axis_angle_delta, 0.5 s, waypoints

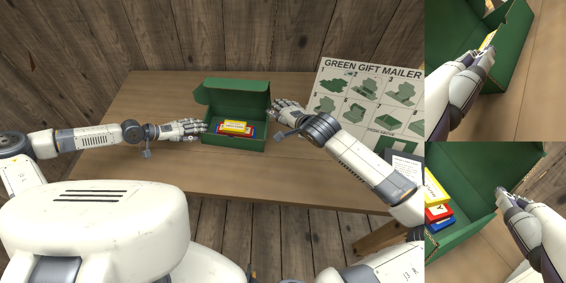R 603 -191 908, 23 11 -97, 86 44 26, 29, tips 56 104 74, 25 142 99, 4 154 102, -18 145 97, -40 123 85. L 534 161 826, 21 -28 -94, -53 77 -35, 29, tips 55 -104 74, 27 -143 97, 4 -153 103, -18 -146 96, -40 -123 85. Base. Camera 62 -140 1533, 56 23 -80, 25 -96 -10

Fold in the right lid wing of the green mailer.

right position: -4.3 -3.9 -0.6; rotation: 0.09 0.00 1.00 4.4; gripper: 3.1; thumb: 0.0 0.0 0.0; index: 0.5 0.4 -0.6; middle: 0.0 -0.1 0.0; ring: 0.0 0.0 0.0; little: 0.0 0.1 0.0
left position: -0.2 0.1 -0.7; rotation: 0.61 0.77 -0.22 2.5; gripper: 2.9; thumb: 0.0 0.0 0.0; index: 0.0 0.0 -0.1; middle: 0.1 0.2 0.2; ring: 0.3 1.1 1.2
base: 0.0 0.0 0.0
